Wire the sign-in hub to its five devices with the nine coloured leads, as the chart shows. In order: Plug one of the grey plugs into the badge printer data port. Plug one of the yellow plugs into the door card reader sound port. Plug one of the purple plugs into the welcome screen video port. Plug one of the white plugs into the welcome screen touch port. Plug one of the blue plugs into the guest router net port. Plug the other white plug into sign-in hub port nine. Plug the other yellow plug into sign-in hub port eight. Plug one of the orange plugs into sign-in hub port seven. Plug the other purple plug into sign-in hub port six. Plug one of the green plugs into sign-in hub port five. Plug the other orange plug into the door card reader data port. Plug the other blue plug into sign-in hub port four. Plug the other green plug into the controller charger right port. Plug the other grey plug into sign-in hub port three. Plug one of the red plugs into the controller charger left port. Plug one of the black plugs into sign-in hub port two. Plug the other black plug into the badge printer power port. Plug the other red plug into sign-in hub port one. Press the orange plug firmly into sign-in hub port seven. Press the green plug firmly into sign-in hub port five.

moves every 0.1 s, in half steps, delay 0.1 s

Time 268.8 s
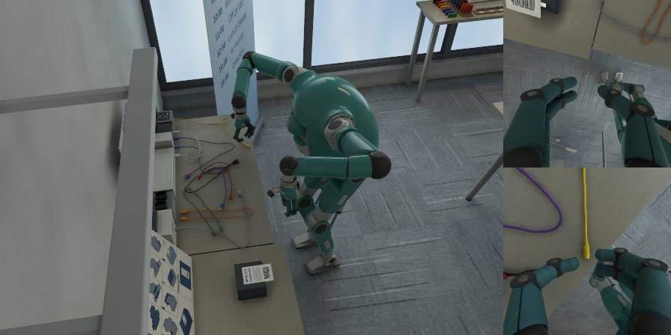C543 R474882703505600495571500570021t500480629i512518630m488519630e487809778 L521836543498600505469495595030t500524645i512477646m488477646e596772531

R496560495499506502500
R498562496
R498544499
R500524500
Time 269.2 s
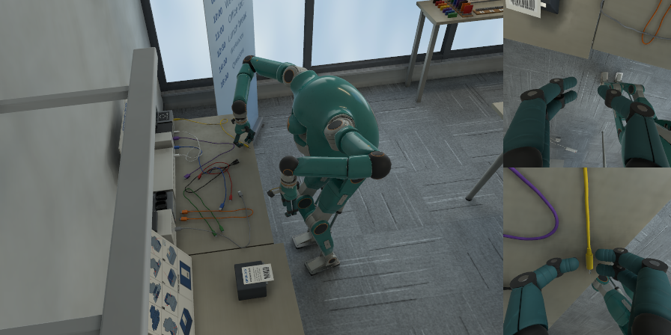C543 R473891702505600494573500568021t500480629i512518630m488519630e487815777 L521836543498600505469495595030t500524645i512477646m488477646e596772531

R500508500502500501500
Ri500501501
Rt500499501
hold
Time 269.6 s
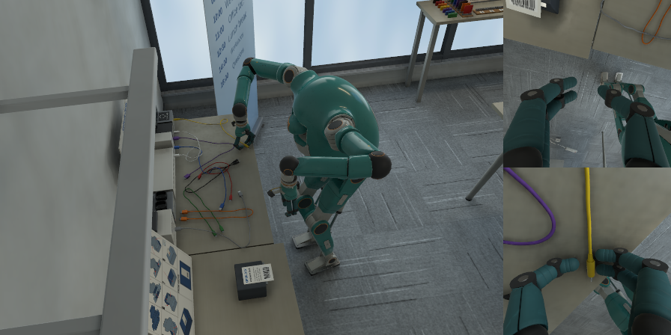C543 R473894702504600495573500568021t500481629i512518630m488519630e487817777 L521836543498600505469495595030t500524645i512477646m488477646e596772531

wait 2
Rt500503501i500497501m500496500
Rt500504501i500496501
Ri500496501m500496501
Rt500503501i500496501m500495501
Rt500502501i500496501m500495500
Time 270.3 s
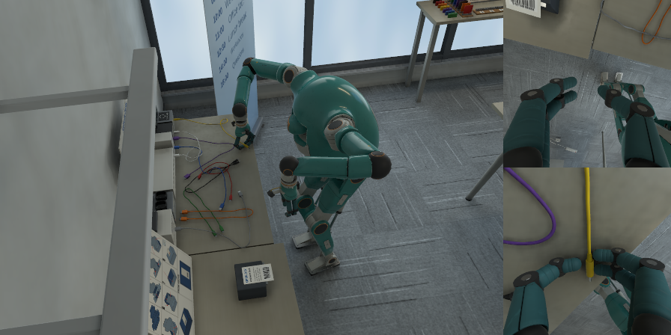C543 R473894702504600495573501568014t500484629i512515630m488516630e487817777 L521836543498600505469495595030t500524645i512477646m488477646e596772531

Rt500503501i500496501m500495500
Rt500503500i500496500m500495499
Rt500503501i500496501m500495500
Rt500499500i500500501m500499499
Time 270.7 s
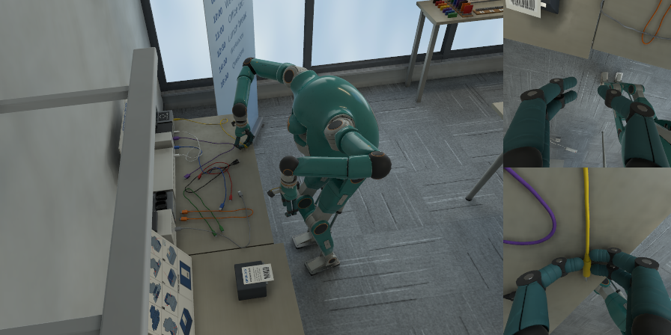C543 R473894702504600495573501568007t500487629i512511630m488511631e487817777 L521836543498600505469495595030t500524645i512477646m488477646e596772531

Rt500502498i500498499m500497498
Rt500505497i500496498m500495497
Rt500507497i500495498m500493497
hold
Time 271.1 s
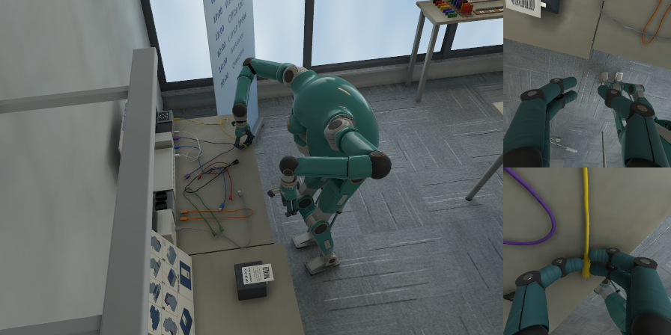C543 R473894702504600495573500568005t500487628i512509630m488510630e487817777 L521836543498600505469495595030t500524645i512477646m488477646e596772531

hold
R500500500t500506497
R500484500i500495498
R499462502
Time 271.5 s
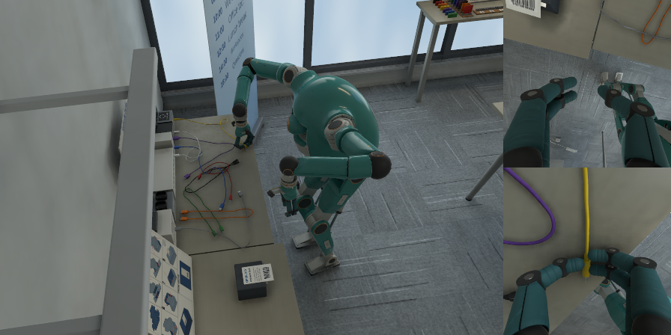C543 R473894702504600495573500568004t500488629i512509630m488509631e487817777 L521836543498600505469495595030t500524645i512477646m488477646e596772531

R494434508
R487418518
R475420536
R464432553499500497500
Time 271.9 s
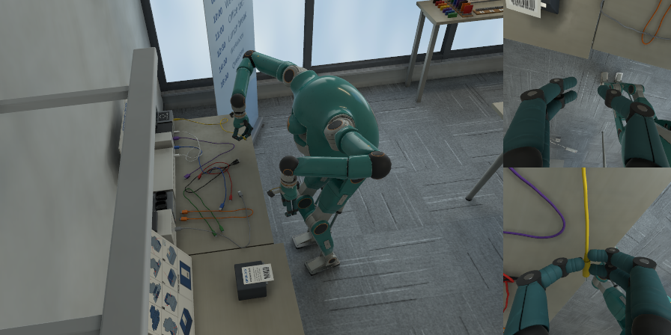C543 R471879705504600495573501568004t500488629i512509630m488509631e487808779 L521836543498600505469495595030t500524645i512477646m488477646e596772531

R460448558
R458460556
R468472546
R478482531
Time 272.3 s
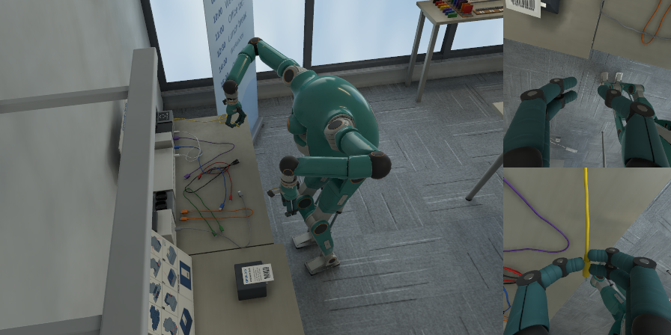C543 R462868718505600495573500568004t500488629i512509630m488509631e494793785 L521836543498600505469495595030t500524645i512477646m488477646e596772531

R489490516
hold
hold
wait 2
B503500504
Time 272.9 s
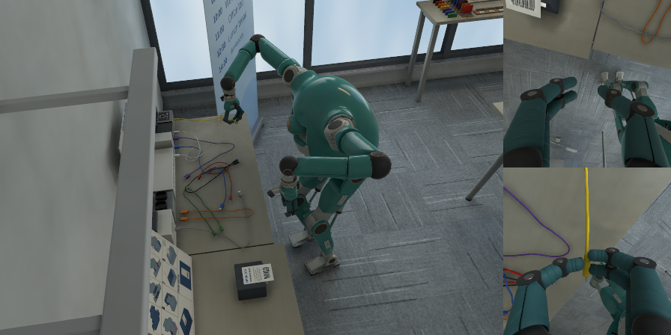C543 R460866721505600495573500568004t500488629i512509630m488509631e497789786 L521836543498600505469495595030t500524645i512477646m488477646e596772531

B511503517
B522506534
B532509549
B539512559
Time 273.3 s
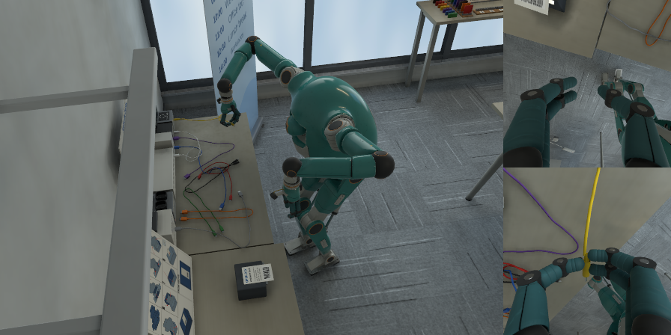C543 R454866713504600495569501572004t500488629i512509630m488509631e487789779 L524835539498600505464495593030t500524645i512477646m488477646e599772530

B542514565
B541513564
B537512559
B530509547
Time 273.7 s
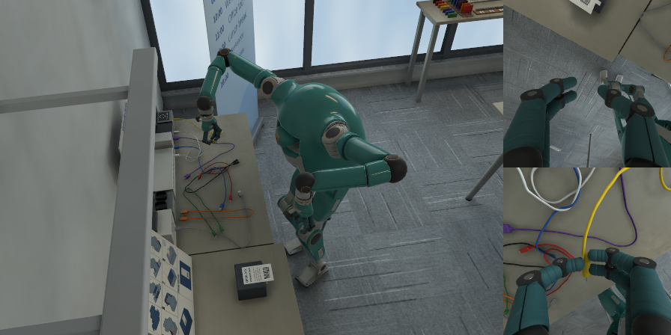C543 R433866677506600496555500584004t500488629i512509630m488509631e452790749 L533836519497600505447495585030t500524645i512477646m488477646e609772526

B521506532
B509502515
hold
hold
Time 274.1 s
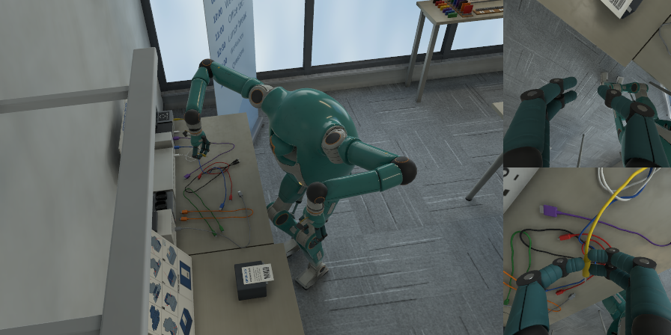C543 R424867656506600497545500589004t500488629i512509630m488509631e436790730 L540836509497600505438494579030t500524645i512477646m488477646e616772524

hold
hold
hold
R500500500
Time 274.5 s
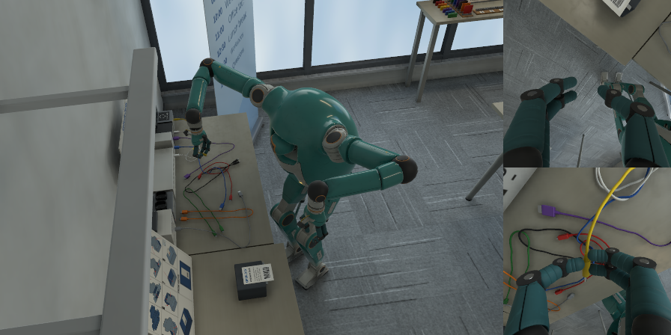C543 R425866657506600497546500589004t500488629i512509630m488509631e437790731 L541836510497600504439495579030t500524645i512477646m488477646e616772524

hold
hold
hold
hold
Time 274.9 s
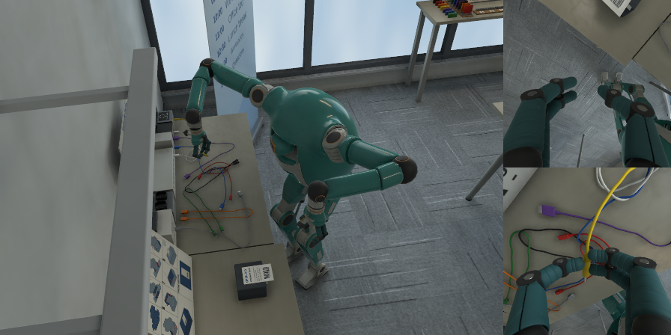C543 R424866657506600497546500589004t500488629i512509630m488509631e437790731 L541836510497600504439495579030t500524645i512477646m488477646e616772524

Re501508503
Re499524504
Re502530508
Re501530506
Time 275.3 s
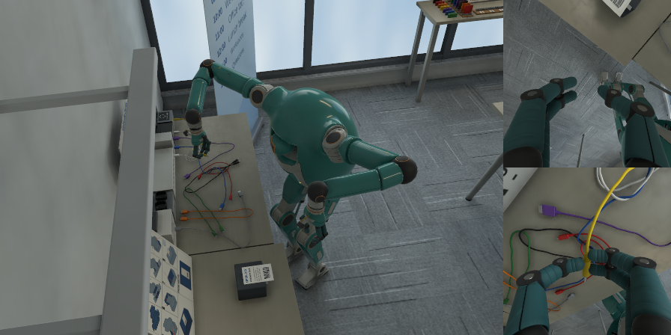C543 R425866657506600497546500589004t500488629i512509630m488509631e437792731 L541836510497600504439495579030t500524645i512477646m488477646e616772524

Re501534506
Re503540507
Re502542504
Re504552505
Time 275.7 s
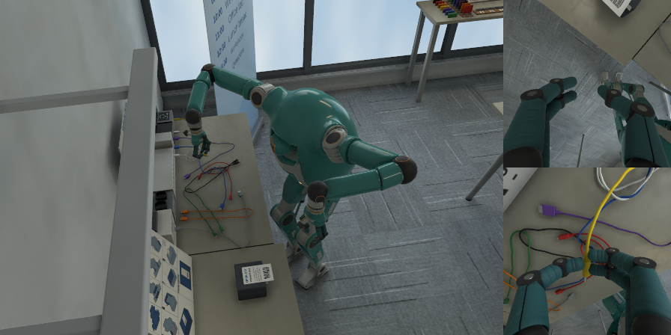C543 R424866657506600496546500589004t500488629i512509630m488509631e437799732 L541836510497600504439495579030t500524645i512477646m488477646e616772524

R507492505499514502500
R513474514495534507500e520466524
R520472521494550508500e528438534
R521468519493558510500e532444534 Le502500501
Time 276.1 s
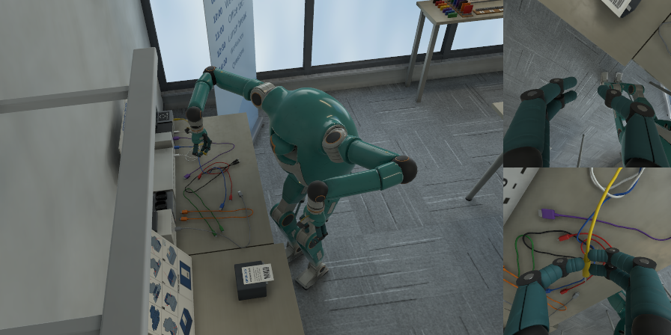C543 R426864659504600494556503583004t500488629i512509630m488509631e439802735 L541836510497600504439495579030t500524645i512477646m488477646e616772524

R522468518493562510500e533478533 Le502500501
R521470522495576514500e532516534 Le502500501
R518468527495588518500
R514478522497570515500
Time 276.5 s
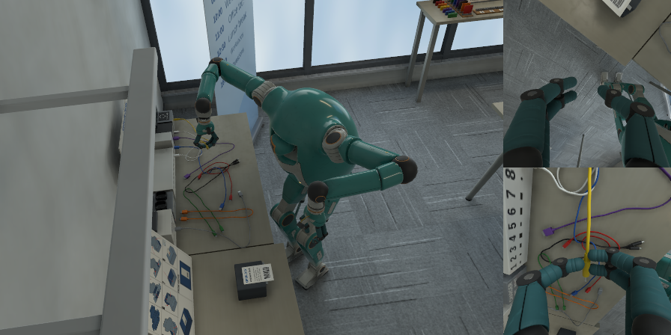C543 R430857663492599490588511546004t500488629i512509630m488509631e447796743 L541836510497600504439495579030t500524645i512477646m488477646e616772524

R505490513502540508500
R502498508501526506500
R502500508501524506500
R500500510502522504500e500482500
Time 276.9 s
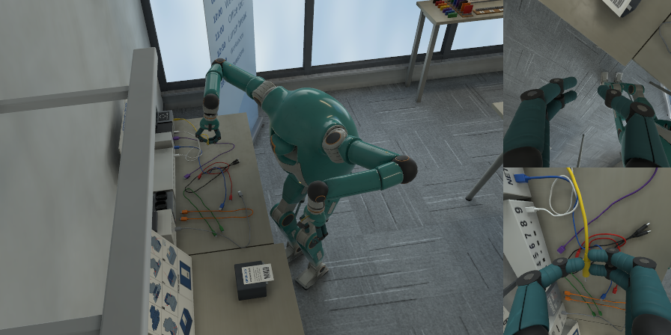C543 R432854667482598494598519509004t500488629i512509630m488509631e449799745 L541836510497600504438495579030t500524645i512477646m488477646e616772524

R500498510502522504500e503452502
R500498510499522504500e509428494
R502500508499522504500e508426491
R500506507503534507500e494436477
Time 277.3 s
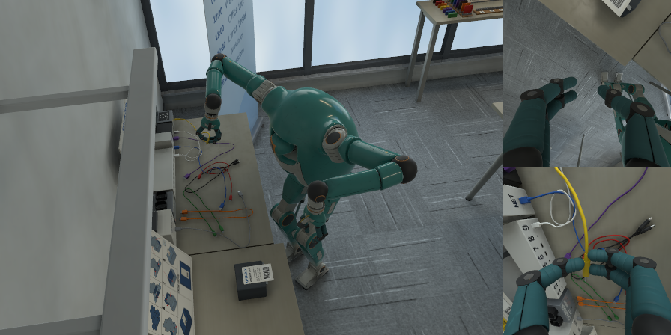C543 R432854670478598498597522492004t500488629i512509630m488509631e450790745 L541836510497600504439495579030t500524645i512477646m488477646e616772524

R492522509505564513500
R484536509507588517500
R478542507512596518500e446436389
R477544506513596516500e450448375
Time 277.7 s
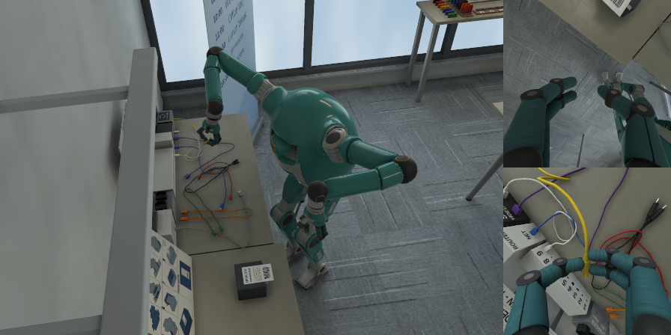C543 R430858672473595512583530452004t500488629i512509630m488509631e445776734 L541836510497600504439495579030t500524645i512477646m488477646e616772524

R475546505514588512500e459472384
R472544502512574508500e469494408
R473544503509554504500
R463548504505534503500
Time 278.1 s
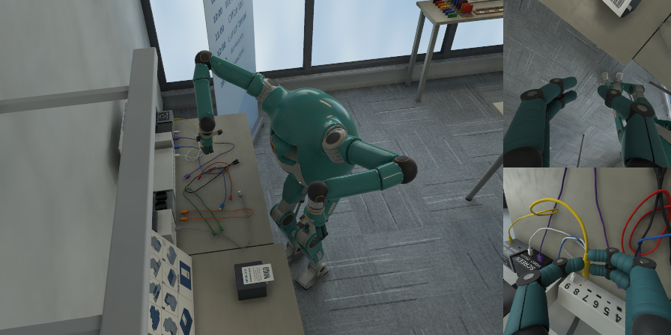C543 R425869673483591538535541416004t500488629i512509630m488509631e435769709 L541836510497600504439495579030t500524645i512477646m488477646e616772524

R440562502502514501500
R419568497
R414554491500500500500
R423534488
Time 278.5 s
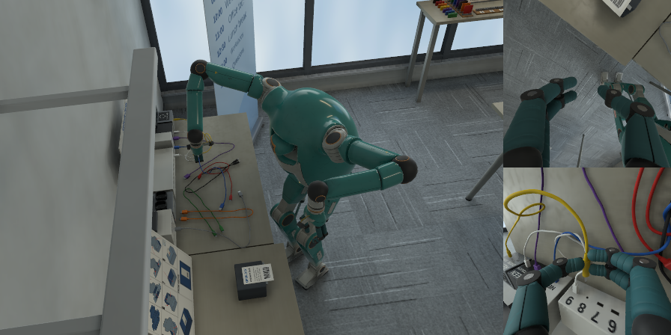C543 R412881674488590543521544413004t500488629i512509630m488509631e430774697 L541836510497600504439495579030t500524645i512477646m488477646e616772524

R441520491
R463510494
R482502497
R496500499
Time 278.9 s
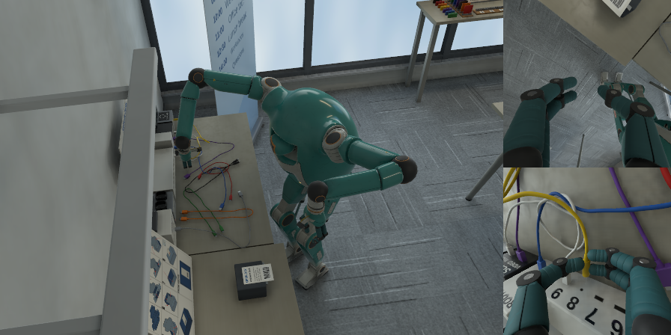C543 R398886672488590543521544413004t500488629i512509630m488509631e429779691 L541836510497600504439495579030t500524645i512477646m488477646e616772524

hold
hold
hold
hold
hold
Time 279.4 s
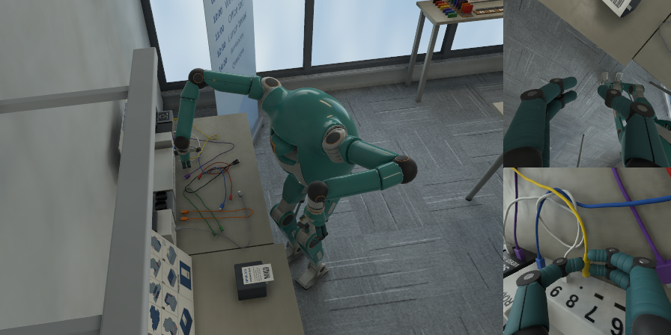C543 R398886672488590542521544413004t500488629i512509630m488509631e429779691 L541836510497600504439495579030t500524645i512477646m488477646e616772524

R492498504499500502500t500508496i500494497m500493496
R483496507498500503500t500510494i500492495m500490494
R478496507498498503500t500511494i500491495
R481498506
R486500503501500503500
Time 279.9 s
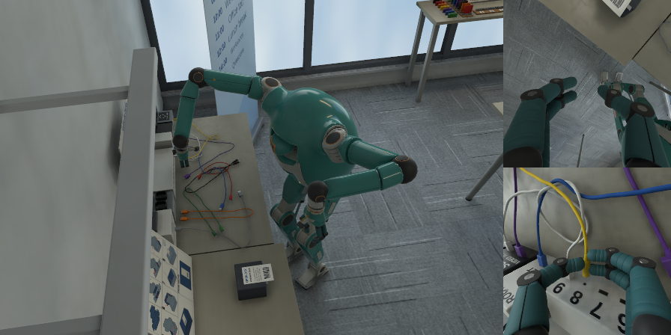C543 R395886673486590541520543412003t500489629i512508630m488509631e429779692 L541836510497600504439495579030t500524645i512477646m488477646e616772524

R493504500
R494506498
R494504498
R494500498
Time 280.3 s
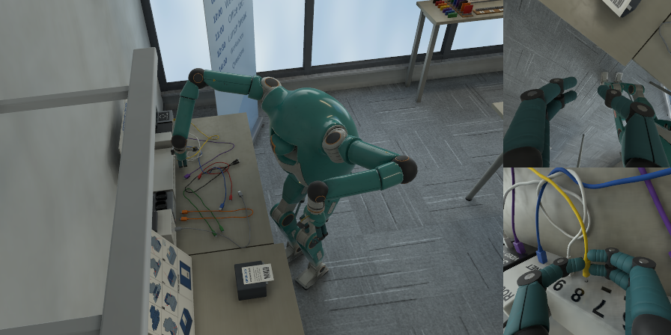C543 R393886673485590542520544412003t500489629i512508630m488509631e429779691 L541836510497600504439495579030t500524645i512477646m488477646e616772524

R494498498
R494496498
R491496499
R487496498
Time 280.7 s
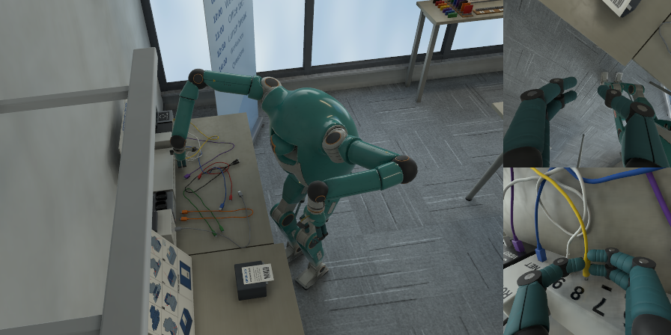C543 R392886673485590542520544412003t500489629i512508630m488509631e428780691 L541836510497600504439495579030t500524645i512477646m488477646e616772524

R483498496
R483500496
R479498495
R476498496
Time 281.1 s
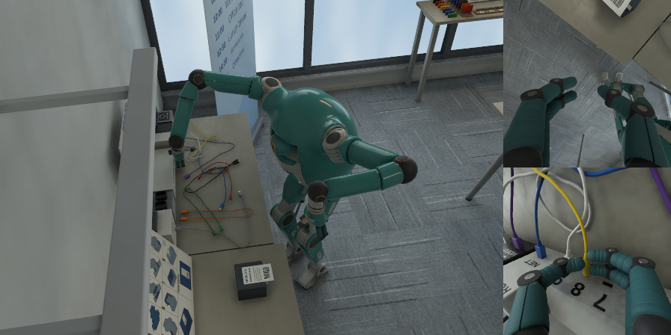C543 R390886673485590542520544412003t500489629i512508630m488509631e428780690 L541836510497600504439495579030t500524645i512477646m488477646e616772524

R476500496
R481500496
hold
hold
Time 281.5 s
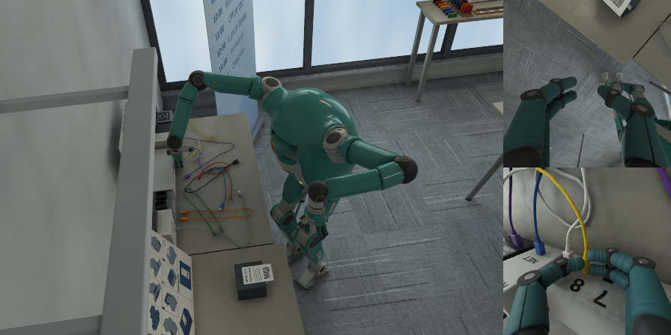C543 R388886673485590542520544413003t500488629i512508630m488509631e428781689 L541836510497600504439495579030t500524645i512477646m488477646e616772524

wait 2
R491498499t500510494i500493496m500491495
R498498499t500504497i500499499m500498498
R500498500t500496500i500506500m500505499
Rt500494500i500508501m500507500
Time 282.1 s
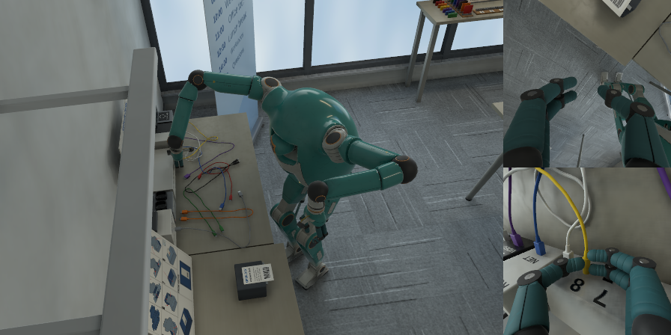C543 R388886673485590542520544412004t500488629i512509630m488509631e428780690 L541836510497600504438495579030t500524645i512477646m488477646e616772524

R500500500t500493501i500508501m500508500
R503500499t500496501i500504501m500505501
R506494499t500499500m500502500
R508484496t500503500i500497500m500497500
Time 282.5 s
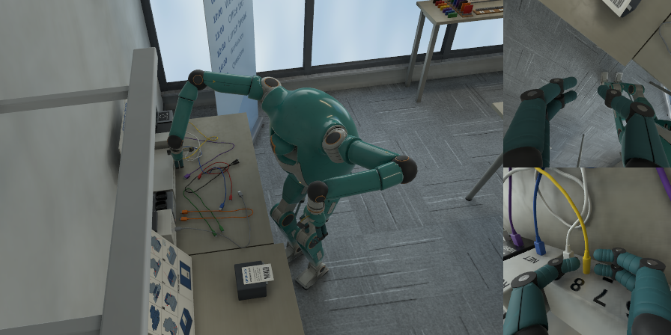C543 R389886673485590541520544412018t500482630i512517631m488517630e428780690 L541836510497600504438495579030t500524645i512477646m488477646e616772524

R517472493498500499500t500506498i500498499m500498499
R526464491497500498500t500503500i500497500m500497500
R527466489485500494500t500503498i500497499m500498499
R524470487472500491500t500499501i500499501m500499501
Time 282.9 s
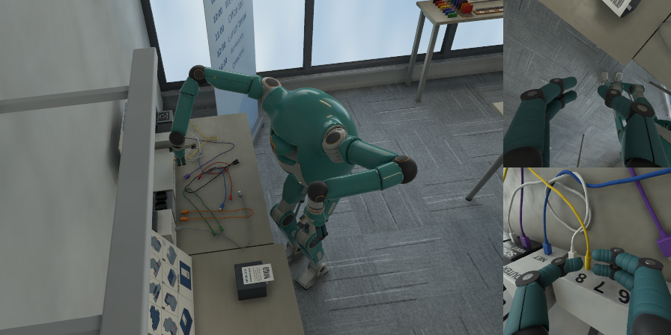C543 R393879671486591539521541411011t500486629i512514630m488514630e429776693 L541836510497600504439495579030t500524645i512477646m488477646e616772524

R523472484460498487500t500502499i500498499m500498499
R526474479454498485500t500499501i500501500m500500501
R525476478458500488500
R519478479468500490500
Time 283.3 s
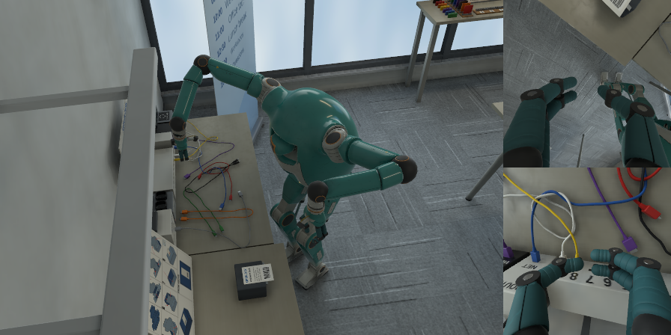C543 R398873666493599510524511404010t500487629i512513630m488513630e434773710 L541836510497600504439495579030t500524645i512477646m488477646e616772524

R511486488
R502496497496500499500
R500502500498500499500
hold
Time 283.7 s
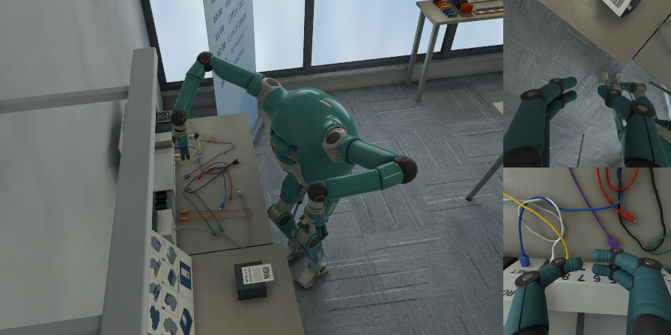C543 R400871664496600499525500403011t500486629i512514630m488514631e436774718 L541836510497600504438495579030t500524645i512477646m488477646e616772524

R500500500
B499500499
B496505492
B490512479
B483521464
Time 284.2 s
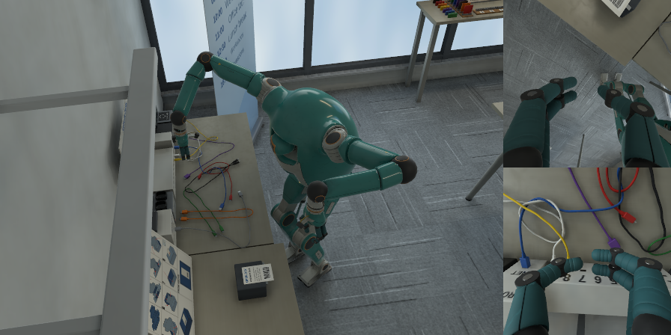C543 R401871665497600499524500403011t500486629i512514630m488514631e438774719 L540836510497600504439495579030t500524645i512477646m488477646e615772524

B477527454
B474531448
B475531448
B477528453
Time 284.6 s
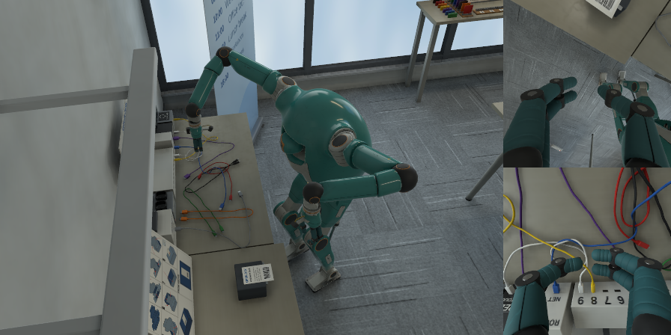C543 R419871681497600499511500401011t500486629i512514630m488514631e462774729 L537836509497600505450495586030t500524645i512477646m488477646e613772513

B482522462
B488514475
B496505490
hold
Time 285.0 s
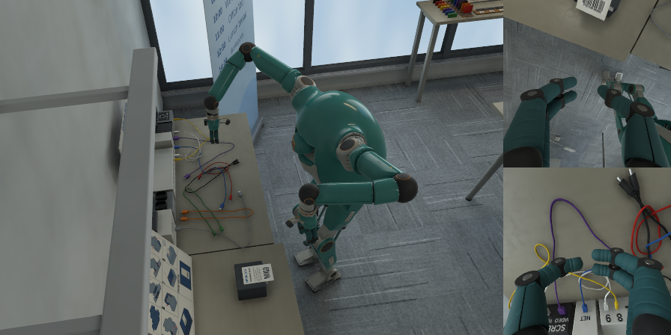C543 R438870693496600500499500400011t500486629i512514630m488514631e485774736 L535836508498600505461494592030t500524645i512477646m488477646e609772503

hold
hold
hold
hold
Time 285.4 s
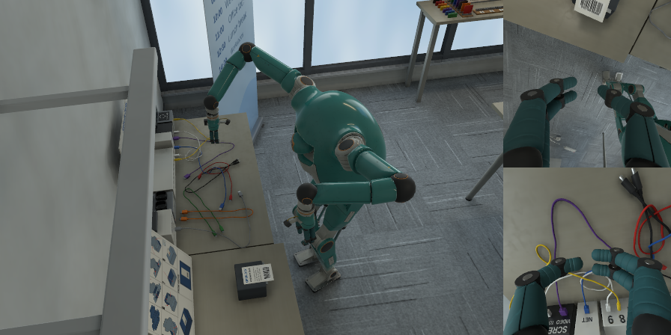C543 R437871693497600500499500400011t500486629i512514630m488514631e485774736 L533836509498600505461495592030t500524645i512477646m488477646e609772503

hold
hold
R498500472500496500500e485490473
R497502442500492500500e470484448
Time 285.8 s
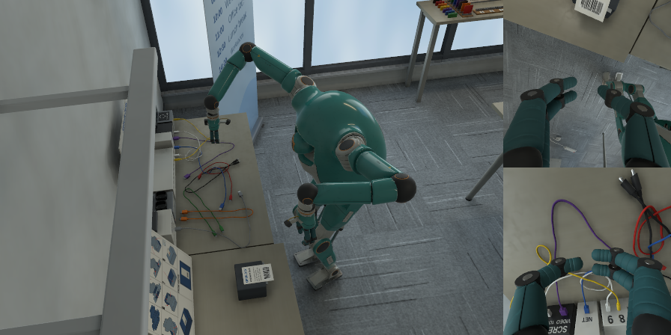C543 R437871693497600500499500400011t500486629i512514630m488514631e485774736 L533836509498600505461495592030t500524645i512477646m488477646e609772503

R494508418501488498500
R493518412499486497500
R495536423499486497500
R497546442498488499500
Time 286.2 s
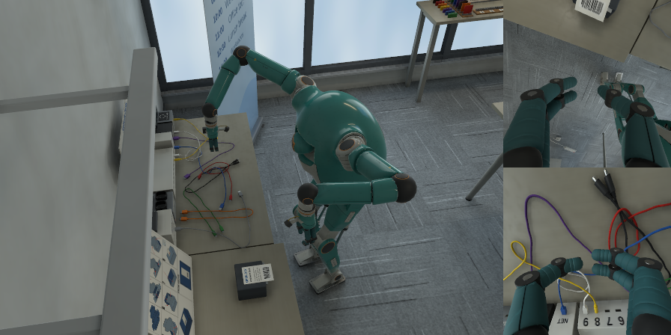C543 R436873677498600500507500400011t500486629i512514630m488514631e477771722 L534836509498600505461495592030t500524645i512477646m488477646e609772503

R497542462500492500500
R499532477
R499516487
hold
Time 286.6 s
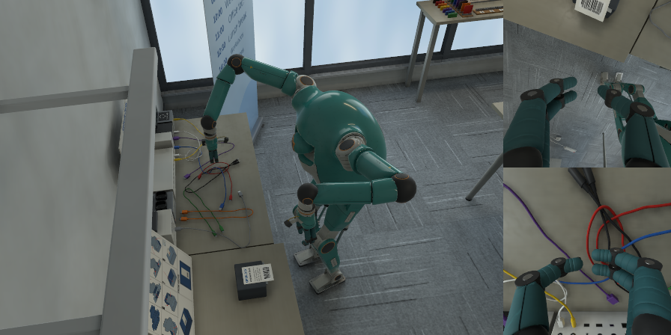C543 R435882667498600500514500401011t500486629i512514630m488514631e472775711 L533836509498600505461495592030t500524645i512477646m488477646e609772503

R500500500
hold
hold
hold
R490508500498482499500
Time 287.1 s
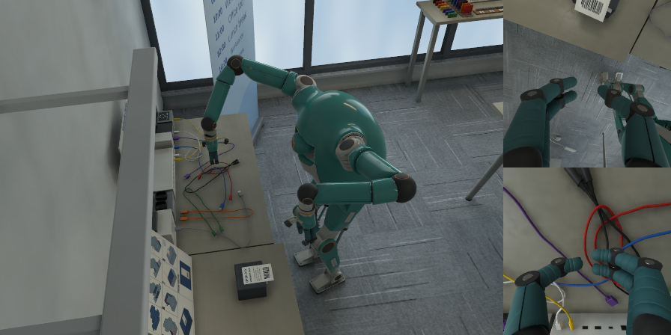C543 R435882667498600500513500401011t500486629i512514630m488514631e472776710 L533836509498600505461495592030t500524645i512477646m488477646e609772503

R483516500498464499500
R481522499498460499500
R485524497498464499500e493530500
R493526500499478502500e495530507
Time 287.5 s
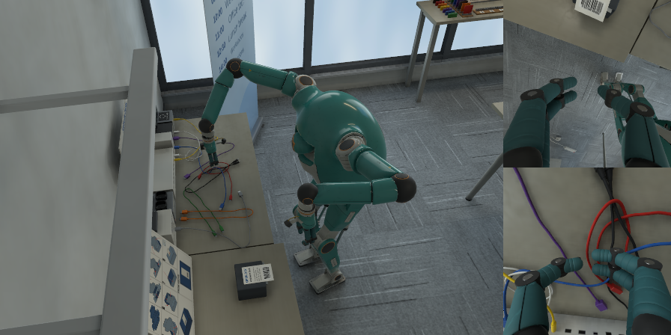C543 R432886667499600499537500407011t500486629i512514630m488514631e470779709 L533836509498600505461495592030t500524645i512477646m488477646e609772503

R498518503e498518506
R499504502
hold
hold
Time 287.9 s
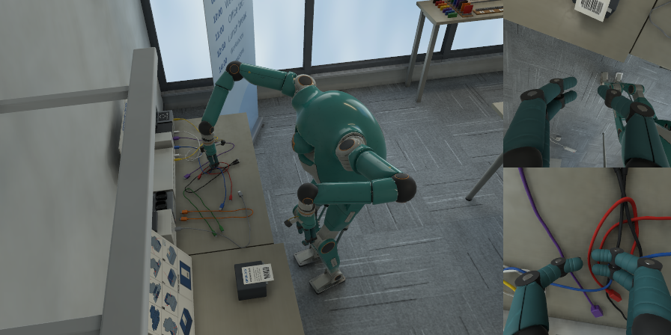C543 R431889667498600499543500410011t500486629i512514630m488514631e470783710 L534836509498600505461495592030t500524645i512477646m488477646e609772503

hold
R500482500
R503462499501500498500
R504456501
R503462499
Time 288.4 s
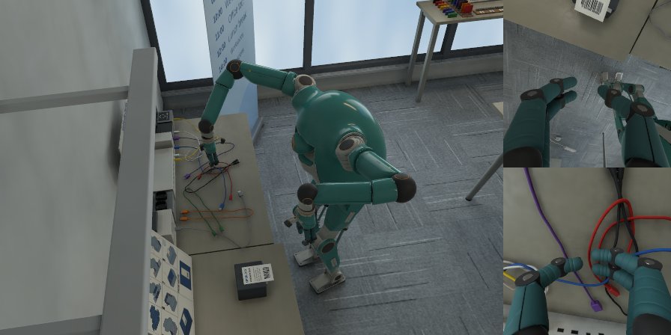C543 R431885667498600499543500409011t500486629i512514630m488514631e471781712 L533836509498600505461495592030t500524645i512477646m488477646e609772503

R500478500
hold
hold
R500500500
hold
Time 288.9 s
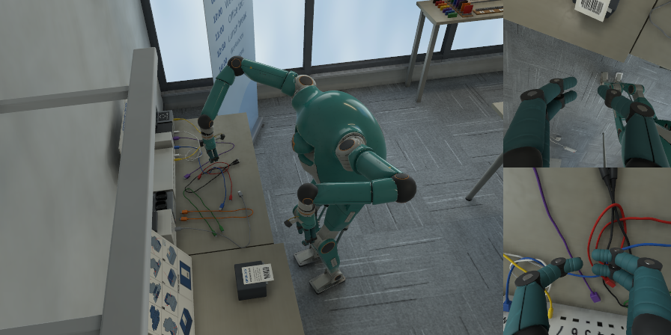C543 R432880667499600499543500409011t500486629i512514630m488514631e472778713 L533836509498600505461495592030t500524645i512477646m488477646e609772503

R499498502
R498496506
R496492512502500501500
R495490518
R491486523502498504500e508484510
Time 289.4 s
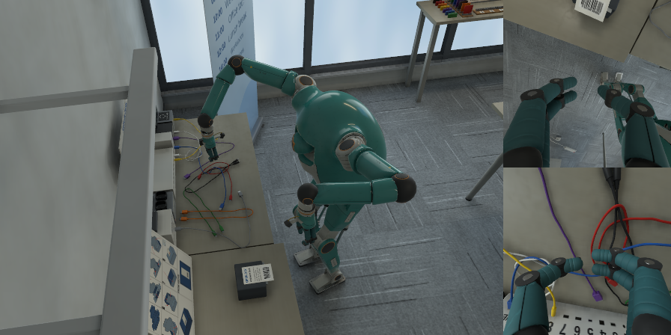C543 R431878669498600500543501410011t500486629i512514630m488514631e472778714 L533836509498600505461495592030t500524645i512477646m488477646e609772503

R491484530502498504500e509478508
R490478535505498503500e513478516
R490476542505498503500e512480521
R490476546504498505500e516480523
